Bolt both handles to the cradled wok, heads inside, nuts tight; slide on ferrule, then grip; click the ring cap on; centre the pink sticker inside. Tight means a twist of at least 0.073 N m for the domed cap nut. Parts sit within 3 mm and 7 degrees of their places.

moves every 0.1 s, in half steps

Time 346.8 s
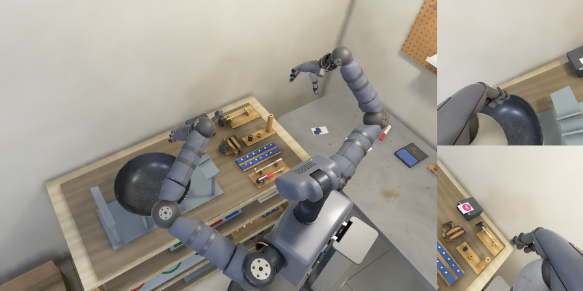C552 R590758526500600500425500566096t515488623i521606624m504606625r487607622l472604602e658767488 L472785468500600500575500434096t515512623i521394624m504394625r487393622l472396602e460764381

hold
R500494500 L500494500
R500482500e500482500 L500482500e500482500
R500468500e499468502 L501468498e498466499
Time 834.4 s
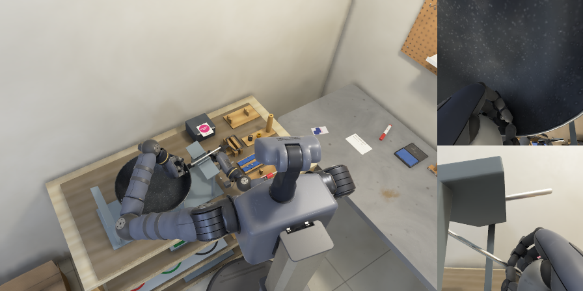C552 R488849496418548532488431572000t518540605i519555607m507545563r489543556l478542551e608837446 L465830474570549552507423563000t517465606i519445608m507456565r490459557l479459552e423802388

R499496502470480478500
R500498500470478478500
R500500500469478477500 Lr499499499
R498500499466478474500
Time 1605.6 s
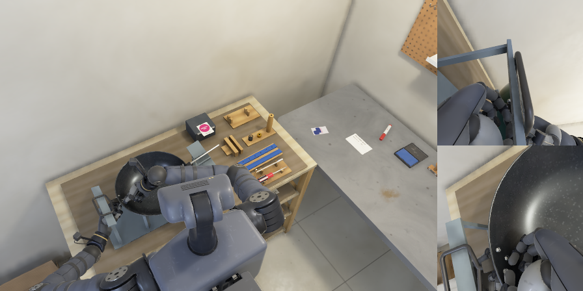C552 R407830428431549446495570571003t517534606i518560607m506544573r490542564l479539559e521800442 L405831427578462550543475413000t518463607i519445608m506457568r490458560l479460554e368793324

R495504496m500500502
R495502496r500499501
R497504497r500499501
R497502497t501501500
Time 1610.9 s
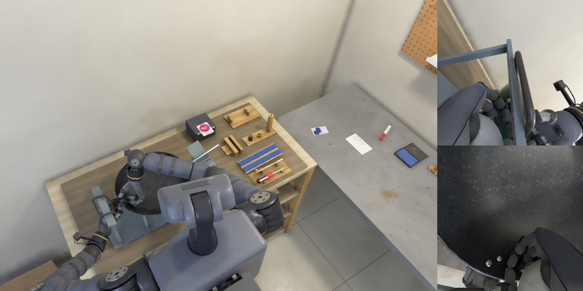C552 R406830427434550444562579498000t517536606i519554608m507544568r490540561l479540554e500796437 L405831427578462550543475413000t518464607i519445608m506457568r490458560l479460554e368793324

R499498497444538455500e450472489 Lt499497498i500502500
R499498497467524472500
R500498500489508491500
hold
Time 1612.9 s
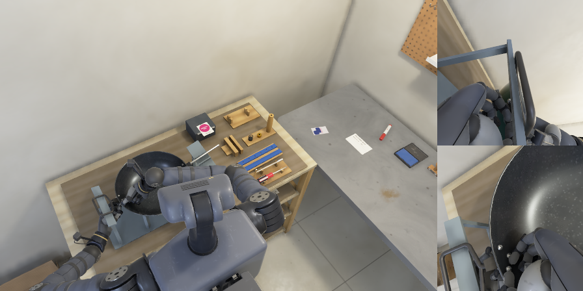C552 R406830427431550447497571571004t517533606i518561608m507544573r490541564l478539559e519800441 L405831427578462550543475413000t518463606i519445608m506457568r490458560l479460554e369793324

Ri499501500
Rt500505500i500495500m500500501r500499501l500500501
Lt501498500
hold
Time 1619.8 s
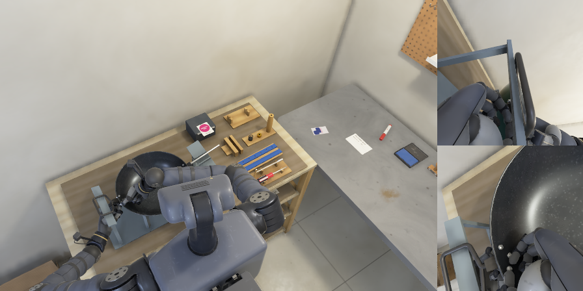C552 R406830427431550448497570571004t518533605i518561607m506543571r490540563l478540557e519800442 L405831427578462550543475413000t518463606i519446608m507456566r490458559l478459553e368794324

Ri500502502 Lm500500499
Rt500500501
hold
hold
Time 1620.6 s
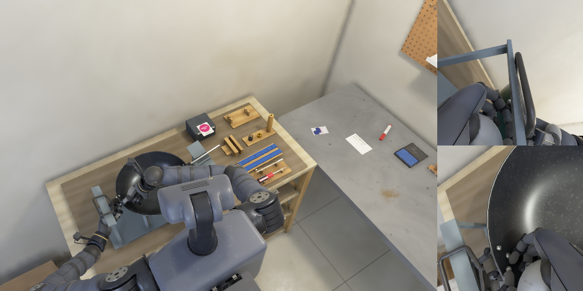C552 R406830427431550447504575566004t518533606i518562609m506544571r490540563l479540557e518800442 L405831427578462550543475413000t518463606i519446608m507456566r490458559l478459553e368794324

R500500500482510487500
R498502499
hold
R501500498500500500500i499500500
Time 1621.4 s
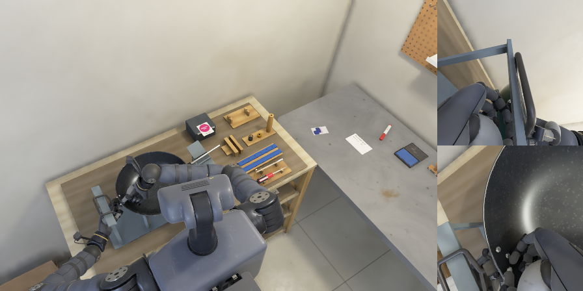C552 R406830427431549447509579561004t518533606i518561608m506544571r490540563l479540557e516799441 L405831427578462550543475413000t518463606i519446608m507456566r490458559l478459553e368794324

Rt500504500i500495500m500500503r500500503l500499503
hold
Ri501495500
Rt500497500i501495500
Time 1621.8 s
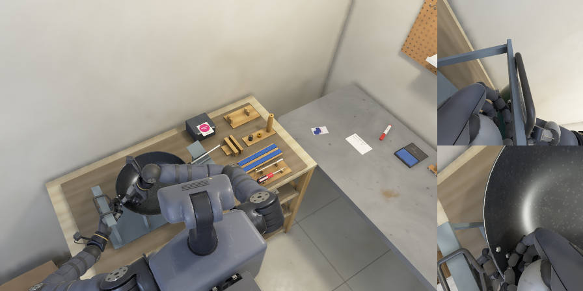C552 R406830427431549447509579561000t518536606i519556608m506543574r490540566l479539560e516799441 L405831427578462550543475413000t518463606i519446608m507456566r490458559l478459553e368794324

Ri501495500
Rt500499500i500500499
Rt500503498i500499498m500500499r500500499l500500498
Ri500499498m500500497r500500497l501500497
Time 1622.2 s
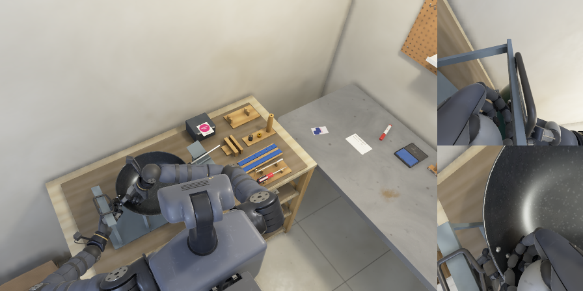C552 R406830427431549447509579561000t517535605i519555607m506544574r490540565l478539559e516799441 L405831427578462550543475413000t518463606i519446608m507456566r490458559l478459553e368794324

Rt500504499i500497499
R500500500m500500497r500500497l501501497
Rm500500497r500500497
Ri501496498m500500497l500501498
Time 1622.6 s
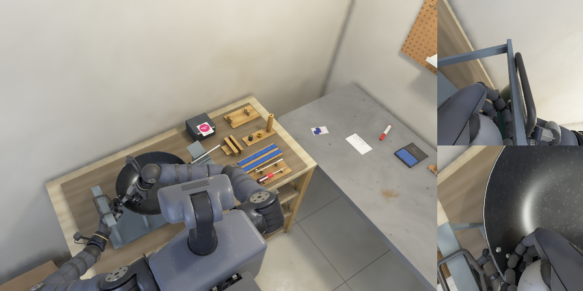C552 R406830427431549447509579561000t517536605i519554608m506544569r490540561l479540555e516799441 L405831427578462550543475413000t518463606i519446608m507456566r490458559l478459553e368794324

R501500498484512486500m500500497r500501498l500501498
R501500498455532464500e454484495
R499498497433544448500m500501498r499501498
R499498497427548443500l500500499
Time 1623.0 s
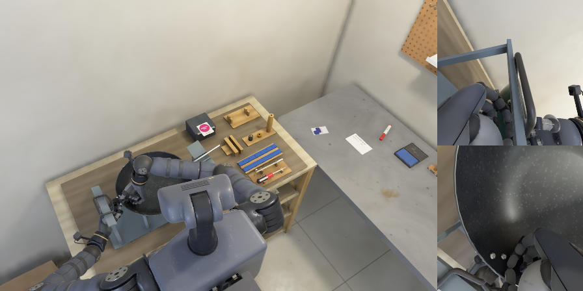C552 R406830427432550446544587524000t517536605i519554608m506544567r490541559l479541554e508797440 L405831427578462550543475413000t518463606i519446608m507456566r490458559l478459553e369794324

R499498497428548441500r500501498
R499496497428548441500r500501499
R498496495444538455500t501502500
R497496497472518479500
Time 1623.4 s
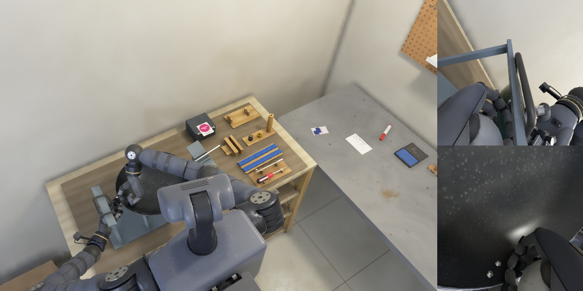C552 R406830427434550444572563471000t517536605i519554608m506545566r490542558l478541553e495793435 L405831427578462550543475413000t518463606i519446608m507456566r490458559l478459553e369794324

R499498497r500500501
hold
hold
hold
R500500500525482522500t500501500i500498499
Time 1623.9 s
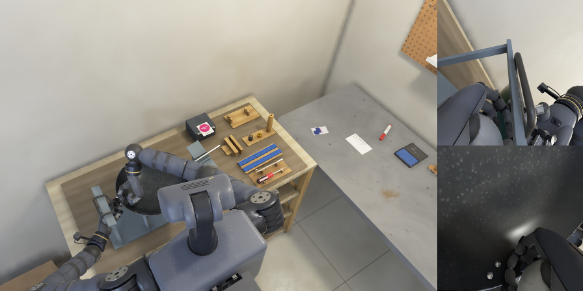C552 R406830427434549444572562470000t517536605i519554608m506545566r490542559l479541553e494793435 L405831427578462550543475413000t518464606i519446608m507456566r490458559l478459553e369793324

R502500501553464544500t500500501i500499500e550512525
R504500502568456555500t500498500i500502500
R504500502571452556500t500497500i500503500
R504500502573450557500t500496501i500504500
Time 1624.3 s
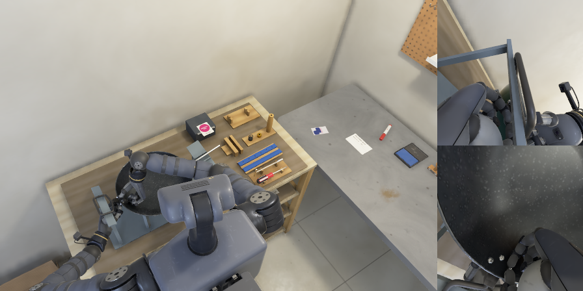C552 R406830427432550445545586523000t517535606i519556608m506545566r490542559l479541553e506796440 L405831427578462550543475413000t518463607i519446608m507456566r490458559l478459553e369794324

R501502503568454555500t500499500i500505500m500500501r500500501l500500501 Lt502495498i500503499r500500499
R500502500546468538500i499504500m500499504r500498503l500499503
R499502497522484519500i499502500m500499505r500499505l500499504
R498500499508496506500m500500505r500499505l500499504
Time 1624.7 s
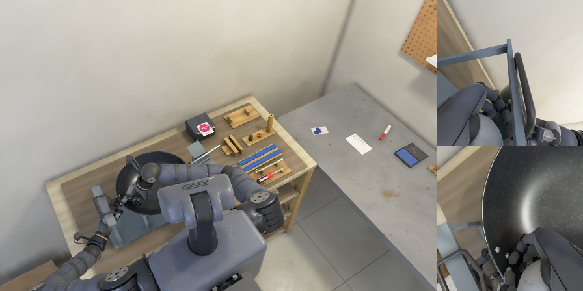C552 R406830427432549446510579561003t517534606i518560608m506544570r490540562l478540556e516799441 L405831427578462550543475413000t518463607i519446608m507456566r490458558l478459553e369794324

Rm500499503r500500502l501499503
Rm500500502r500500501
Rr500500501
Rt500503501i500496501m500500502l500500501
R501500498t500504501r500500501
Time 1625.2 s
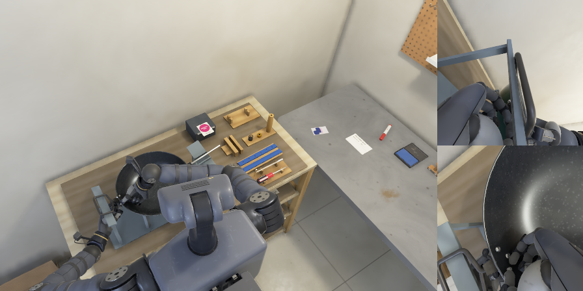C552 R406830427431550447509578561002t517535606i518560608m506543573r490540565l479539559e516800441 L405831427578462550543475413000t518463607i519446608m507456566r490458558l478459553e369794324

R502500496i500495500m500500501
Rt501498500i501495500
Rt500497500i500499500
Rt500501498i500498498
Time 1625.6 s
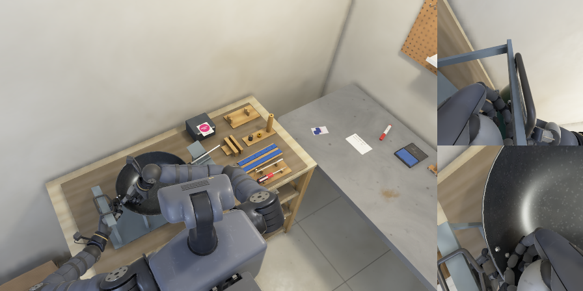C552 R406831427431550447510578561000t518535607i519555608m506543574r490540566l479539559e516800441 L405831427578462550543475413000t518463607i519446608m507456566r490458558l478459553e369794324

R499500497495504496500t500503498i500497498m500500497r500500497l501501498
R499500497469520475500e470486499
R499498497444538455500t501503499m500500497r500500497l501500497
R499498497431548445500m500500497r500500497l500500498
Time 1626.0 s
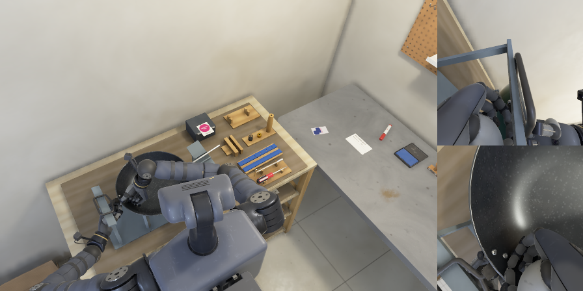C552 R406830427432550446531586540000t517536605i519554608m507543571r490540563l479540557e510797440 L405831427578462550543475413000t518463607i519446608m507456566r490458558l478459553e369794324

R499498497425550442500i501497498m500500497r500500497l500500498
R499496497425550442500m500500497l500500498
R499496497431546445500r500501498l500501498
R499498497457528465500
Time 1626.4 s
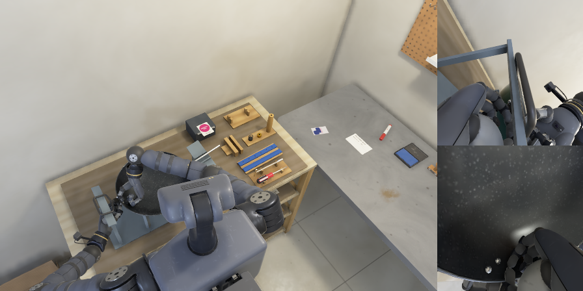C552 R406830427433549444569568477000t518536605i519554607m507543568r490540560l479540555e496794436 L405831427578462550543475413000t519463607i519446608m507456566r490458558l478459553e369794324

R499498497
hold
hold
hold
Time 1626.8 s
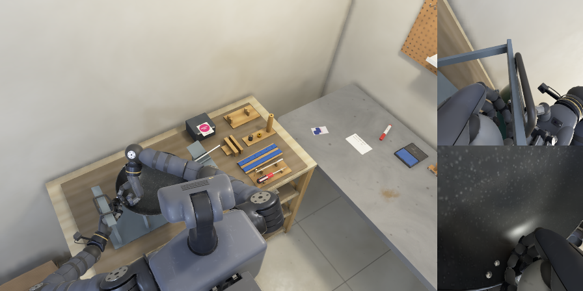C552 R406830426434549444572563470000t518536605i519554607m507543567r490541559l479541554e494793435 L405831427578462550543475413000t519463607i519446608m507456566r490458558l478459553e369794324

hold
R500500500526482520500t500502500i500497499m500501499e524502515
R504500502554464542500t500501500i500499500m500500499
R505500502566454554500t500499500i500501500m500499500
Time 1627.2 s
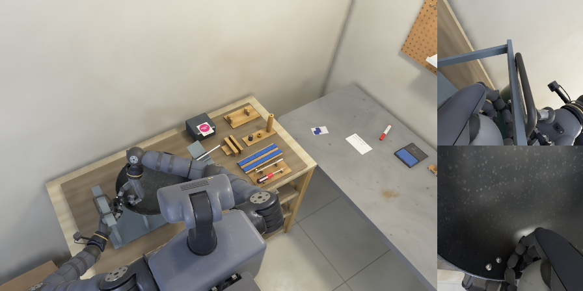C552 R406830427433550445560580500000t518536605i519555608m507544567r490541559l479541554e499794438 L405831427578462550543475413000t519463607i519446608m507456566r490458558l478459553e369794324

R504502502569452555500t500497500i500502500m500499501
R503502503571452556500t500496500i500503500 L502500501
R501500503568454555500t500497500i500503500
R500500500546468538500t500500501i500504500m500500503r500500502l500500502
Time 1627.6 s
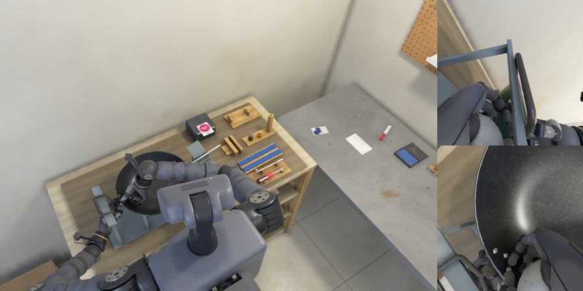C552 R406830427432550446516581556002t518533605i519558608m507543568r490541559l479541554e513799441 L405831427578462550543475413000t519463607i519446608m507456566r490458558l478459553e369794325

R499502497522484519500i499503500m500500505r500499505l500499504e523502504
R498502499508496506500m500501505
Rl501499503
Rt500499500r500500502l500500501
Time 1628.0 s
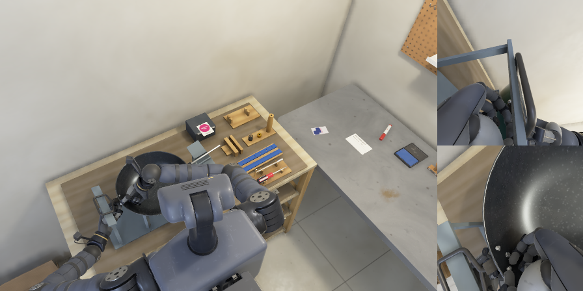C552 R406830427432550447509578561003t518534606i518560608m507544573r490540564l479539558e516799442 L405831427578462550543475413000t519463607i519446608m507456566r490458558l478459553e369793325

Rl500500501
R501500498500500500500t500504500i500496500m500500501l500500501
hold
R500502500i501495500
Ri501495500
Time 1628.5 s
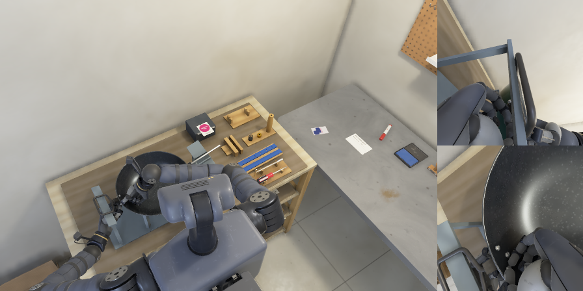C552 R406830427432550447509578561000t517537606i519557608m507544574r491540566l479539559e516799442 L405831427578462550543475413000t519463607i519446608m507456566r490458558l478459553e369794325

Rt500497500
R498500499t500499499i500499499
R499500497495504498500t500502498i500498498m500500498r499500498l500500498
R499498497469520477500m500500497r500500497
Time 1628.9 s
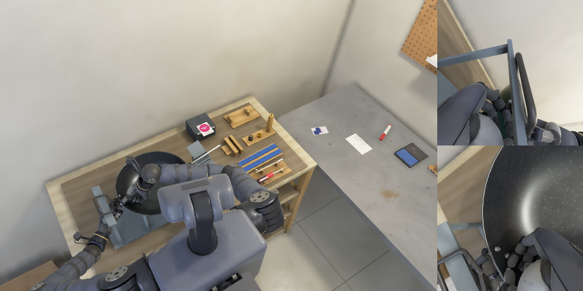C552 R406831427431550447511579560000t517535605i519555607m507544574r490540565l479539559e516799441 L405831427578462550543475413000t519463607i519446608m507456566r490458558l478459553e369794325

R499498497442538454500t501504499i501497499m500500497r500500497l501500497 Lt500496498
R499496497429548444500m500500497r500500497
R499496497428550441500i500497499m500500497r500500497l501501498
R499496497428548441500m500500497l500500498
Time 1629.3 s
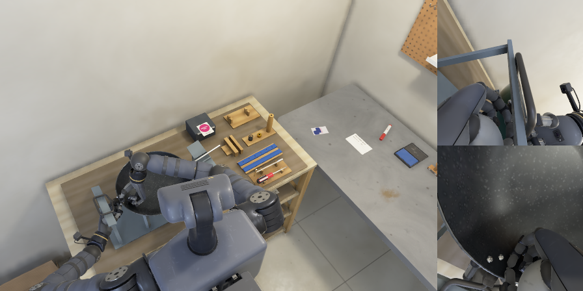C552 R406830427433550445555583509000t517536605i519555608m507544569r490540561l479540556e503796438 L405831427578462550543475413000t519463607i519446608m507456566r490458558l478459553e369794325

R497496497431546445500e437476478
R497498497456530467500i501496498m500500497r500501498l500501498
R499498497483510488500
hold
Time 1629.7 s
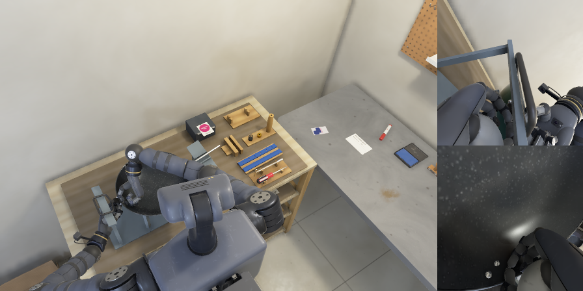C552 R406830427433549444572563470000t518536605i519555608m507544566r490541559l479541553e494793435 L405831427578462550543475413000t519463607i519446608m507456566r490458558l478459553e369794325

Rm500501499r499501499l500500499
R499500497505496504500i500497498l500500499
R500500500528482521500t500501500i500499500m499500500r500500499l500501500
R502500501552466541500t500499500i500501500m500499501r501499501l500500501
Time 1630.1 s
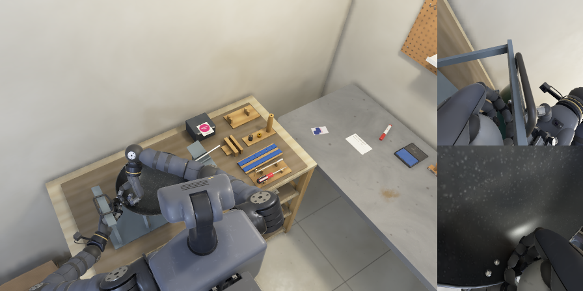C552 R406830427434550444569569479000t518537605i519555608m507545565r490541558l478541553e496793436 L405831427578462550543475413000t518463607i519446608m507456566r490458558l478459553e369794325

R504500502564456553500t500497500i500502500
R503502503569452555500t500496500i500503500e568516524
R503502503571452556500t500498500i500504500m500500501
R501500503568454555500m500500504r499500503l500500502
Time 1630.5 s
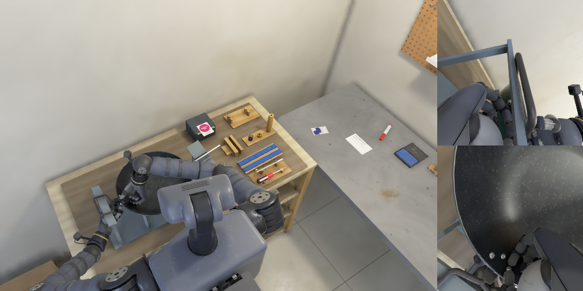C552 R406830427433550446533586539002t518533605i519558608m507544566r491540559l478541554e510797441 L405831427578462550543475413000t518463607i519446608m507456566r490458558l478459553e369794325

R500500500546468538500i499502500m500500506r499500504
R499502497522486519500t499500501m500500506r500500504
R499502497507496508500r500501503l500500502
Rt500500501r500500502
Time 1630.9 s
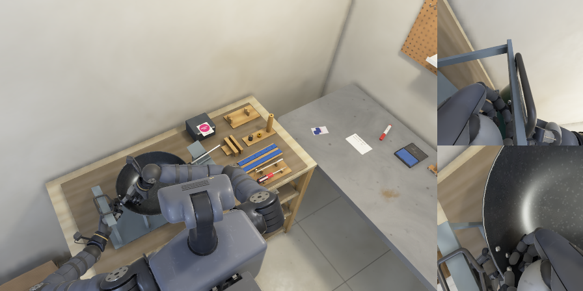C552 R406830427431549447509579561003t517534606i518560608m507543573r490541564l478541556e516800441 L405831427578462550543475413000t518463607i519446608m507456566r490458558l478459553e369794325

Rr500500502
Ri500501500l500500501
R498500499t500503500i501496500m499500501l501498503
Rt500504500r500500501
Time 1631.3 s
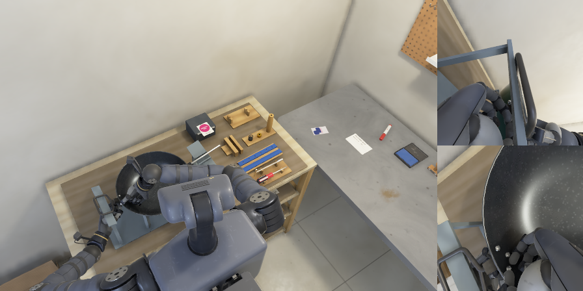C552 R406830427431549447509579561002t518534606i518560608m506543573r490541565l478540558e516800441 L405831427578462550543475413000t518463607i519446608m507456566r490458558l478459553e369794325

Ri501495500
Rt500500501i500495500
Rt500497500i499500500
Rt500500499i500498499r500500499l500500499
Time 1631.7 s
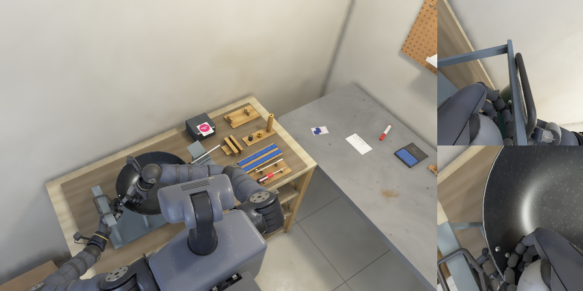C552 R406830427431549447509579561000t518536607i519556608m506543574r490540566l479539560e516800441 L405831427578462550543475413000t518463607i519446608m507456566r490458558l478459553e369794325

R499500497495504496500t500502498i500498498m500500497r500500497l500500497
R501500498469520475500t501503498i501497498l501500497e470486499
R499498497442538454500t501504498i501496498m501500497r500500497
R498498499431548445500t500503499i500497499m500500497r500500497l501501497
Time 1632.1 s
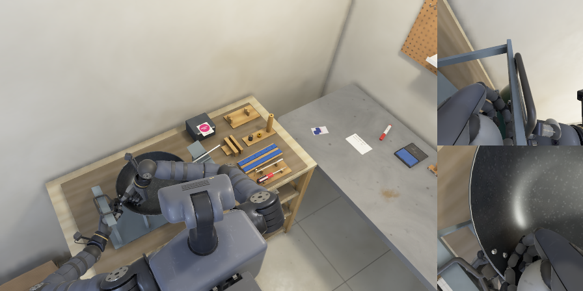C552 R406830427432550446531586540000t518536605i519555607m506543571r490540563l479539557e510798440 L405831427578462550543475413000t518463607i519446608m507456566r490458558l478459553e369794325

R499498497428550441500m500500497
R499496497426548440500t501504499i501496498m500500497r500500497l500500498
R499496497430546446500t501504499i501495498m500500497r500500497l500500498
R499496497456528467500
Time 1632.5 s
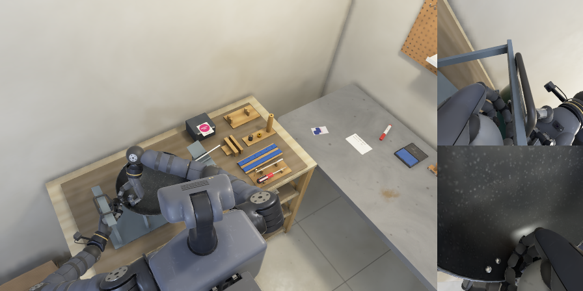C552 R406830427433549444569568477000t518537605i519555608m506543567r491540560l479539554e496794436 L405831427578462550543475413000t518463607i519446608m507456566r490458558l478459553e369794325

R499498497m500500497r499501498l500501498
R499498497499502497500
hold
Ri501495497m500501498r500501498l500501499
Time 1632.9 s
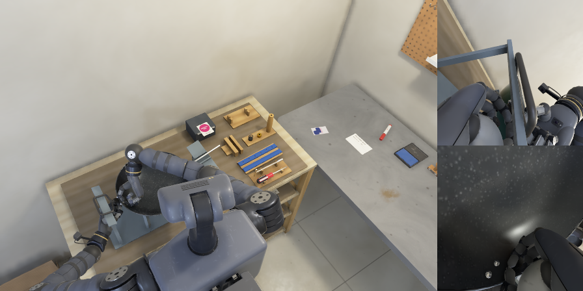C552 R406830427434549444572562470000t518537606i519555608m506543564r490541558l479540552e494793435 L405831427578462550543475413000t518463607i519446608m507456566r490458558l478459553e369794325

R499500497505496504500t500503499i500496498m500501499r500501499
R500500500525482522500t500501499i500499499e525504513
R502500501549466542500t500499500i500501500m500499501r500499501l500499501
R504500502564456553500t500497500i500502500
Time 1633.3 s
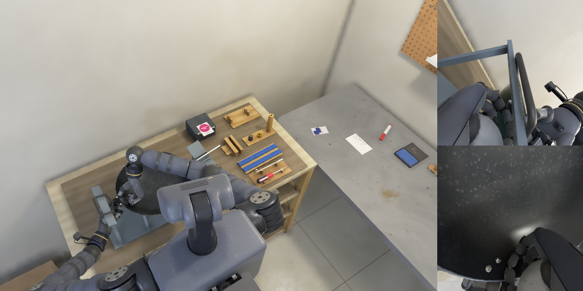C552 R406830427433549444564577492000t518537605i519556608m506544563r490541557l478541552e499794437 L405831427578462550543475413000t518463607i519446608m507456566r490458558l478459553e369794325

R505502502571452556500t500496501i500503500
R503502503573452557500t500498500
R501500503568454555500i500503500m500500504r500500503l501499502e567514517
R500500500545468536500m500500506r500500504l501498503
